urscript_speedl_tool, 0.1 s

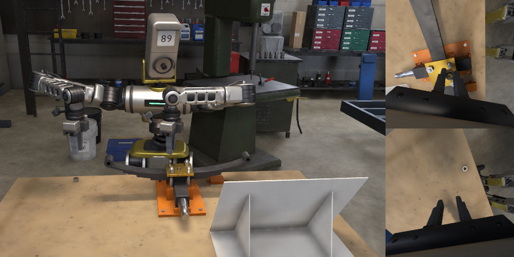R -415 538 1265, 0 100 0, 13 0 99, 30. L -66 535 1281, 0 100 0, 30 0 96, 18. Base. Camera 720, 1 33 94, 100 -3 0

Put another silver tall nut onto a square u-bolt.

speedl(in_tool([0.000, 0.000, 0.000, 0.00, 0.00, 0.00]), a=5) # right
rq_move(185) # right
speedl(in_tool([0.002, -0.005, 0.040, 0.00, 0.00, -0.39]), a=5) # left
rq_move(255) # left
set_base([0.000, 0.000, 0.00])
